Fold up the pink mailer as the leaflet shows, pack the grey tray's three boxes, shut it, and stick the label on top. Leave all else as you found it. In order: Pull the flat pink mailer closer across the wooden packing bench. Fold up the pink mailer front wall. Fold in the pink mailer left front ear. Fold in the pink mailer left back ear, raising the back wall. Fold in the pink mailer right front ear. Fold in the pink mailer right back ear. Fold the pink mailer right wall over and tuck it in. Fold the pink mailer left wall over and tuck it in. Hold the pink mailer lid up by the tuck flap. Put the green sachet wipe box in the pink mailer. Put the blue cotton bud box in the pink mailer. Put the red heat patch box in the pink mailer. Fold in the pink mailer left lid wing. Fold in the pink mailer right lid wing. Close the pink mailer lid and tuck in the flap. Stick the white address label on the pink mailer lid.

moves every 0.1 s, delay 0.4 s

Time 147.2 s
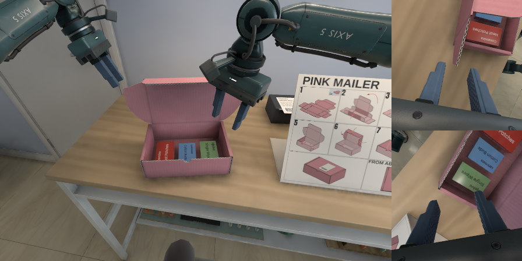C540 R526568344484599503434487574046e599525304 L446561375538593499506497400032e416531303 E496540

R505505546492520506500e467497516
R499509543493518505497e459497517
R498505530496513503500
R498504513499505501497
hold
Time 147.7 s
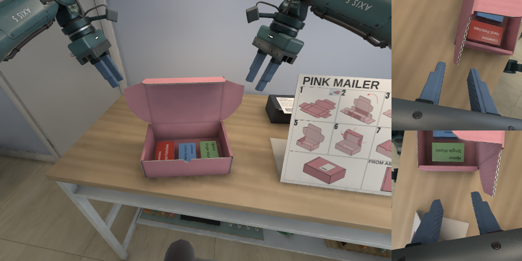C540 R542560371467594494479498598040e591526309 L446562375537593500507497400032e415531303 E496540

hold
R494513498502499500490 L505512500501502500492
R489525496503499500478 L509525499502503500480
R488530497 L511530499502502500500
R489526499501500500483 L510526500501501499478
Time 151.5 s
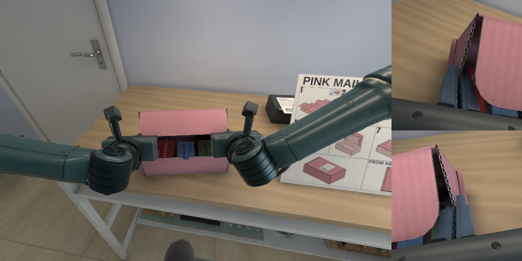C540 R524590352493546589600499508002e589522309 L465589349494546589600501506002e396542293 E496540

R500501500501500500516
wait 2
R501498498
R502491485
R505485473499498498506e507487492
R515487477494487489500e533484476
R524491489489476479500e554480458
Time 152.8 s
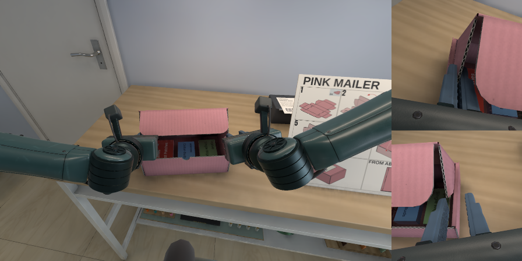C540 R531584343483557580593482532024e606513294 L465589349495546589600501505002e396541293 E496540

R484478505487481488500e488489503
R478479505487481487500e485499517
R476480505486480487500e481506525
R468484507483476485500e464504535
R457486509481471483500
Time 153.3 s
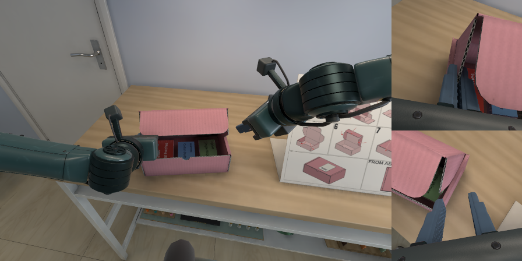C540 R532573344473579556570476567042e607500283 L465589349495546589600502505002e396541293 E496540

R453492509481471483500
R456498507482473484500
R460502506483475485500
R468503505487480488500
R483502502494490494500
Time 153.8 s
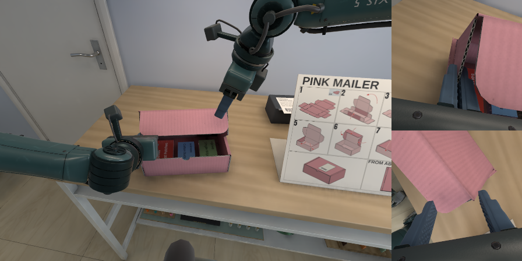C540 R514564348482597518527487595059e584502301 L465589349495546589600502505002e397541293 E496540

hold
hold
hold
hold
hold
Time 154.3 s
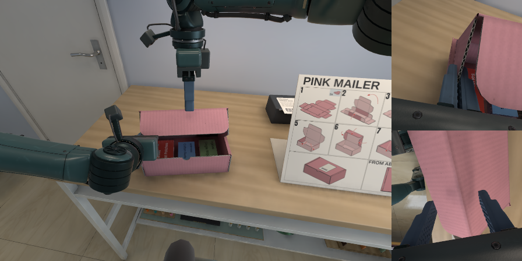C540 R498564350501600492494508600059e558508310 L465589349495546589600502505002e397541293 E496540

R501500501
hold
hold
hold
R501513499
R502525498 L500499500501500499516
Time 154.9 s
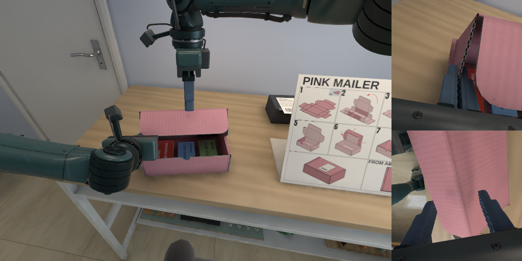C540 R499564351500600493494507600059e559508310 L465589349495546589600502505002e397541293 E496540

R502527498
R500519499 L499500500
R500511499 L499500500500500500500
L500499498
L501492484
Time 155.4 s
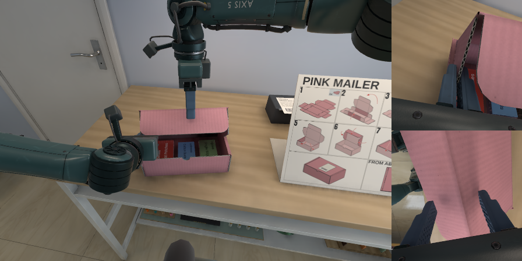C540 R499572350500600493494507600059e560511311 L465589349495545589600501505012e396542293 E496540

L499485472499502502506
R500501499 L487486476493515511500
R500502499 L476491487485528520500
R500504497502500500500 L479487494482530519500e462464447
R500506496504500500500e505493496 L488478497482527514500
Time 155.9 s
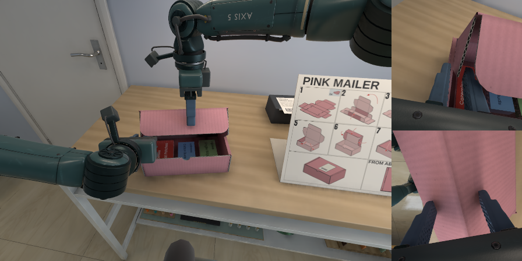C540 R499575350500600493494507600059e561512311 L465586342496546589600502504021e395540292 E496540

R500508495506500501500 L493474500482522509506
R500512494508500500500 L488478502484505492500
R501515492510500500503 L482485504486484475500
R501516492511500500500 L478490506486473467500
R500515494512500501494 L479491509486471466500
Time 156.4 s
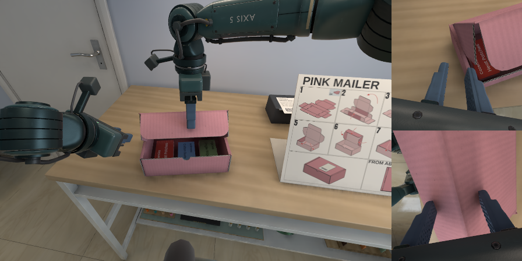C540 R499577349500600499494501600059e563510310 L456576339518572567586522454030e380524270 E496540

R500515499515500501500 L481492512486471466500
R500514503519500501490 L482492516486470465500e494507487
R499512505518500501494 L485493519487470465500
R499508507513500501500 L488494521487471466500
R499504505507500501497 L489495523486471466500
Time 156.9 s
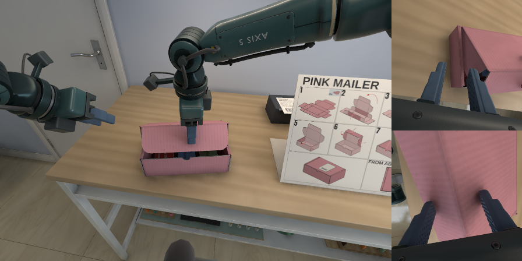C540 R500585346499597523494477597056e566505308 L445570342534573559592461495030e373531258 E496540

R500502503 L489495524486471466500
L490495523487471466500
L490495521487472467500
L493497514492482478500
L497499506497493492500
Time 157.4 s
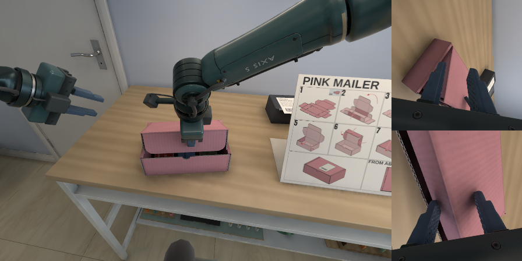C540 R499588347497591542494458590048e563501305 L438566354545562564537422550030e372533257 E496540

R500501501500500500503
hold
hold
R500500501499500500497
hold
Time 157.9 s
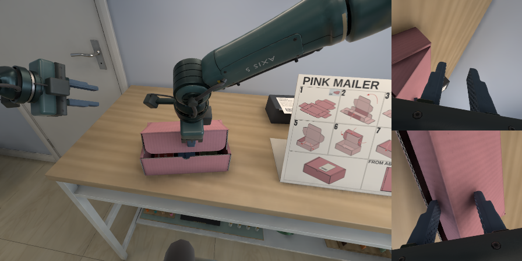C540 R499588347497591542494457590051e563501305 L435565360545556570495423564030e372534258 E496540

R500500501500500500508
R500501501
hold
hold
R500501500500500500490
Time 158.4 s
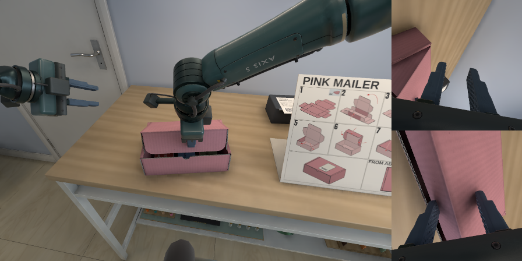C540 R499588347497591542494458591051e564501305 L435565360545556570496423564030e372534258 E496540

L500501500
R500501500499500500503
hold
R500501500500500500500
hold
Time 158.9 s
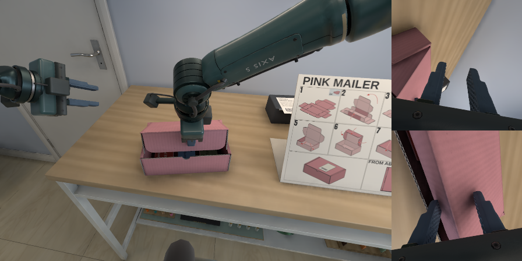C540 R499588348497590543494457590042e564501305 L435565360545556570496423564030e372534257 E496540

hold
hold
R500505501501500500500
R500510500502499500504e495500500
R500515498502499500500
R501515496502500500512
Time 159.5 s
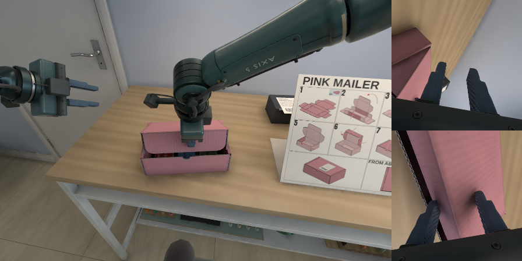C540 R500588348497591542494458591050e564501305 L435565360545556570496423564030e372534258 E496540

R501512491501500500500
R501507487500500500517
R501508487
R501510490
R500514493
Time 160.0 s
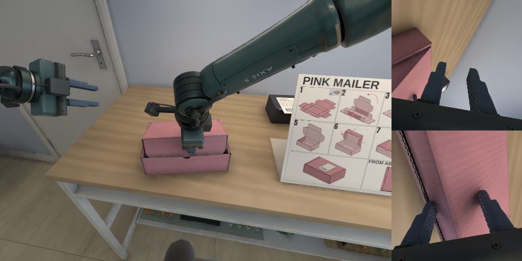C540 R500593346497589545494455589066e561502306 L435565360545556570496423564030e372534257 E496540

R500515496
R500515498
R500513499e499511507
R500512500e502513508
R499510501500500500500e503513507
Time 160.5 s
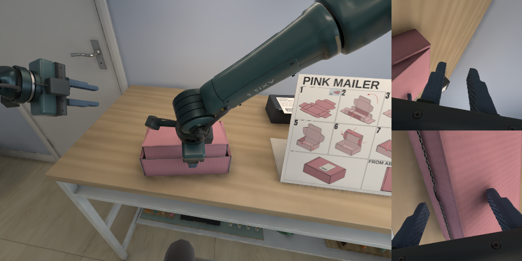C540 R500598341497589545494454589081e559503307 L435565360545556570496423564030e372534257 E496540

R500508501
R500505501
hold
R500501501
R500495500
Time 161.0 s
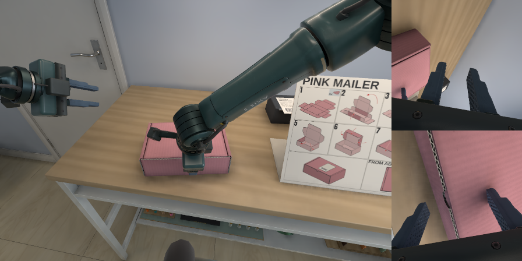C540 R500604341497589546494454589080e560508310 L435565360545556570496423564030e372535258 E496540

R500486498
R500471493
R500463491
R501474494
R500491498
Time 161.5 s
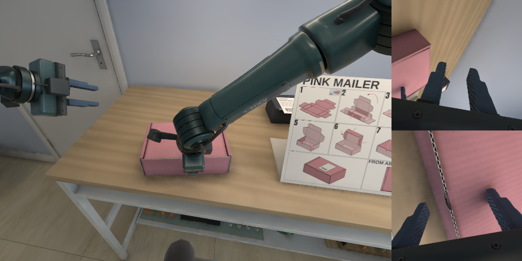C540 R500603341497589546494454589080e561507309 L435565360545556570496423564030e372534257 E496540

R500500500
hold
R503497499499499500480
R517483493497496499500e522489490
R532469487494493497500 L500500500
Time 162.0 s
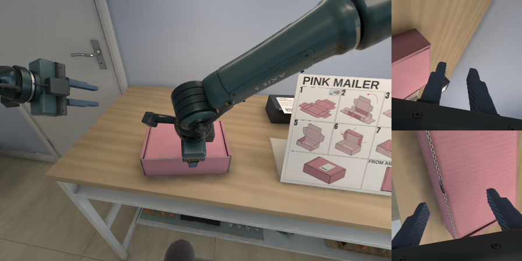C540 R500591338497589545494455589080e564501305 L435565360545556570496423564030e372534257 E496540

R541466482493491496500
R545470480492490496500
R548475480492490496500
R550479479492491496500e555506469
R551482478492491496500e551510467
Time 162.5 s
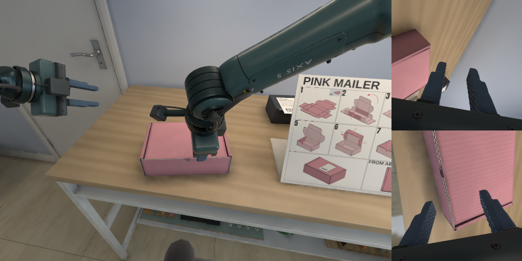C540 R509583334496592540486460591060e580497299 L435565360545556570496423564030e372535257 E496540

R552483478492491496500e549516466
R552483478491491496500e546520465
R552483477491491496500e542529468
R552483477492491496500e538536470
R549485479493492496500
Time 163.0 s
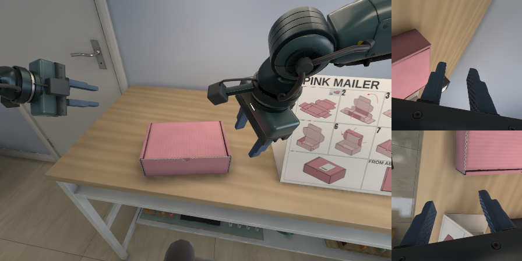C540 R535570323496597526468474591060e609501282 L435565360545556570496423564030e372534257 E496540

R531491487495495497500
hold
R501500500
hold
R501500500
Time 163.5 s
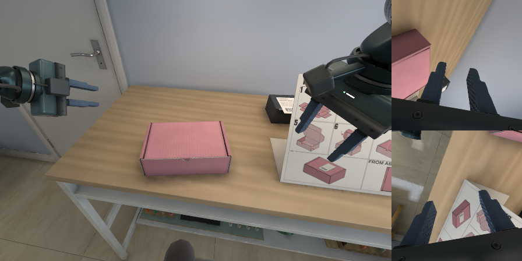C540 R561562311498599512452489587060e627516267 L435565360545556569496423564030e372534257 E496540

B500497500
B500492500
B501486500
B501481500
B501476500
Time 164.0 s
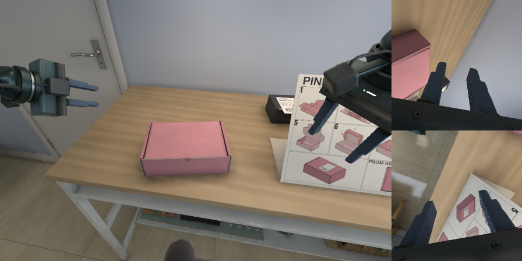C540 R562561311499599511452490587060e627516267 L435565360545556570496423564030e372534257 E496540

B501473500
B501469500
B501466500
B501465500
B501465500
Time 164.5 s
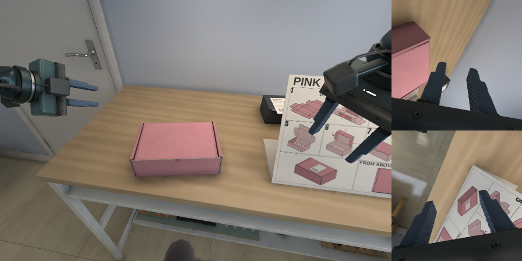C540 R562561311499599511452490587060e628516267 L435565360545556570496423564030e374534258 E496540

B502464500
B502465500
B501466500
B501469500
B501473500
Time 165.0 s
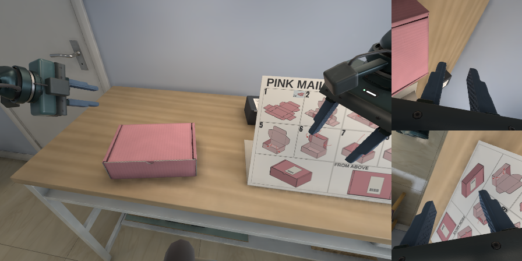C540 R562561311499599511452490587060e629516267 L435565360545556570496423564030e374534258 E496540

B501477499
B501482499
B500487500
B500492501
hold
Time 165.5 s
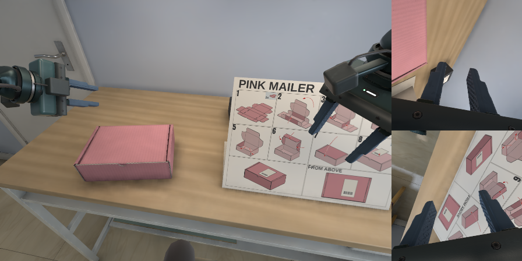C540 R562561311499599510452490587060e628516267 L435565360545556570496423564030e373534258 E496540

hold
hold
hold
hold
L523502508500502499500
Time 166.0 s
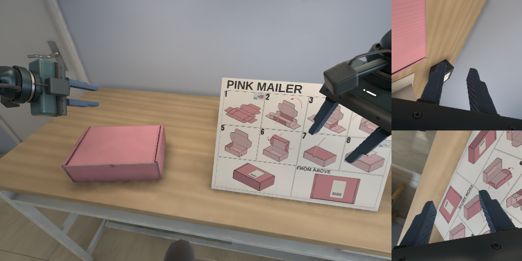C540 R562561311499599511452490587060e627516267 L435565360545556570496423564030e372534257 E496540

L545504516500504498500
L556505520500505498500
L555505519500505498500e525490541
L554505518501505498500
L553505518501505498500
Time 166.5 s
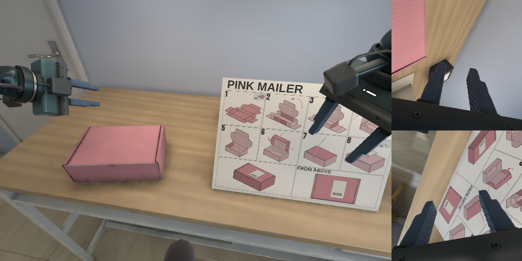C540 R562561311499599511452490587060e627516267 L442565362547555569497423564030e375533265 E496540

L554507518500505498500
L554508518500505498500e535501535
L553509517501505498500e538502533
L553511516501505498500e539506530
L553514516500505498500e542509528
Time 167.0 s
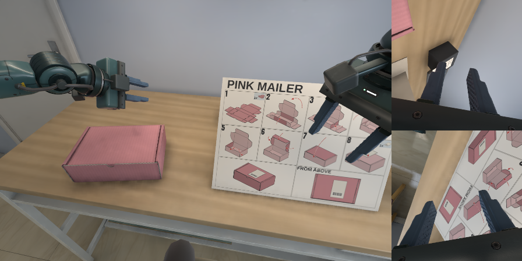C540 R562561311499599511452490587060e627516267 L471568373556553564500423564030e391530287 E496540

L552515516500504498500e543513525
L551516516501504498500e544518522
L548514514501504498500
L530509509
L509503504500501499500
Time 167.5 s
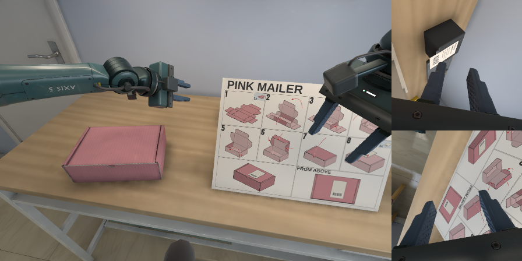C540 R562562311499599511452490587060e627516267 L501574382563551558503423564030e413534303 E496540

hold
L498500500
hold
hold
L506511494501502499500
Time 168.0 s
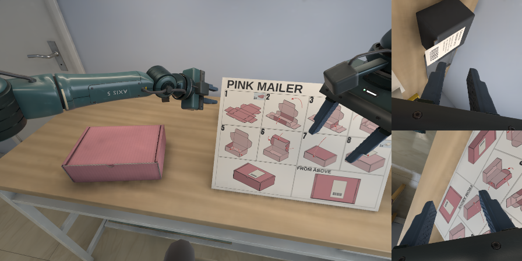C540 R562561311499599511452490587060e627516267 L517579387568549555505422563030e425541308 E496540

L513521488502504497500
L517526487502504496500
L518525491502504497500
L521524497502504497500
L520521503502504497500
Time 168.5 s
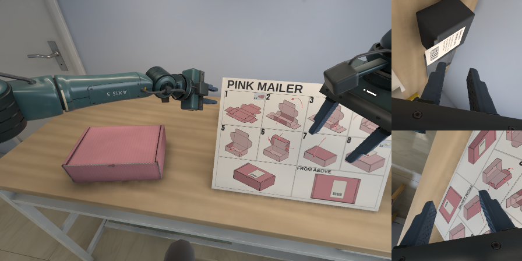C540 R562561311499599511452490587060e627516267 L519582385569548554505422562030e425543308 E496540

L513513503
L504505501501501499500
hold
hold
L505503504
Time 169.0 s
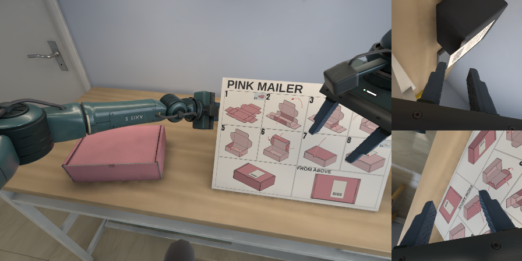C540 R562561311499599511452490587060e627516267 L529595383576542550505420559030e432556308 E496540

L511507507500499500496
L514509508
L513507509500500500492
L511504509
L508500507500500500493
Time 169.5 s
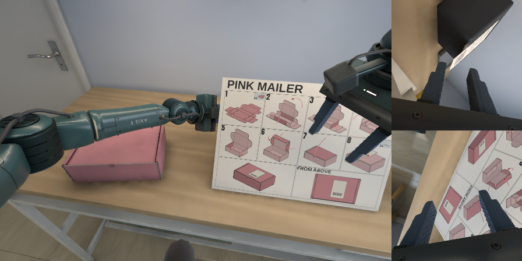C540 R562561311499599511452490587060e627516267 L531596384576541550505419558030e435559308 E496540

L504494506
L501489506
L500491504
hold
hold
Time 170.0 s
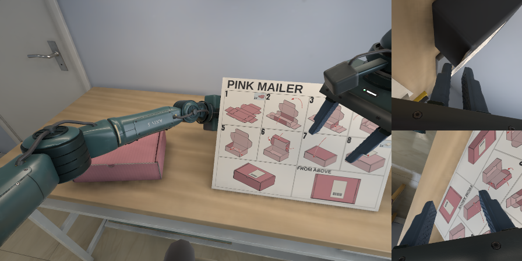C540 R562561311499599511452490587060e627516267 L537598388576541550505419559013e443564308 E496540

L500500500500500500495
hold
hold
L500500500500500500497
hold
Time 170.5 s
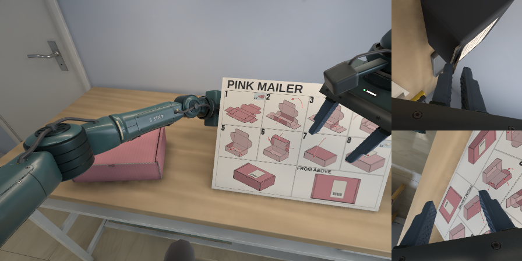C540 R562561311499599511452490587060e627516267 L537595389576541550505419558013e444563308 E496540

hold
hold
hold
hold
hold
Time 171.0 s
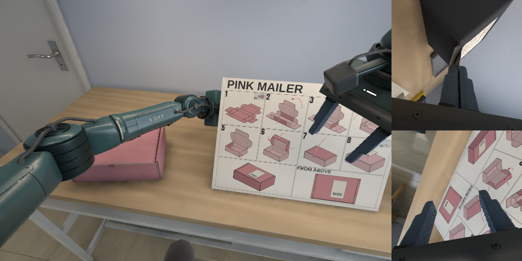C540 R562561311499599511452490587060e627516267 L537595389576541551505419558000e444563308 E496540

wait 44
L499494499
L498487497
L492476495
L484469496
L475466496
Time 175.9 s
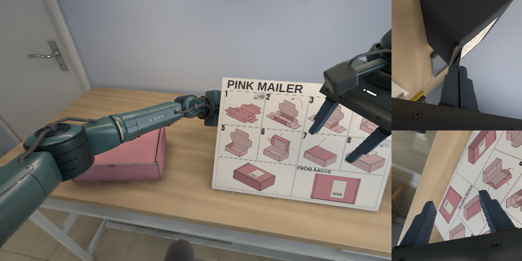C540 R562561311499599510452490587060e627516266 L537594389576541551504419558000e443562308 E496540

L471469496
L480481498
L494494499
hold
L501500500
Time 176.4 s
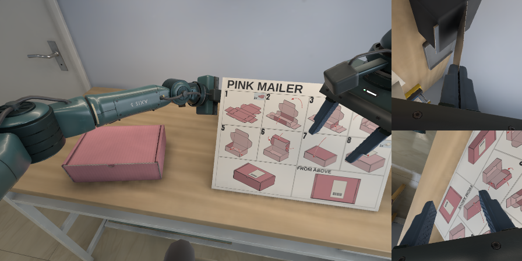C540 R562561311499599511452490587060e627516267 L527579387576541551504419558000e430550309 E496540

L496499500
L477495501500499500500
L457490501500498500500
L447488500
L446489498500499500500
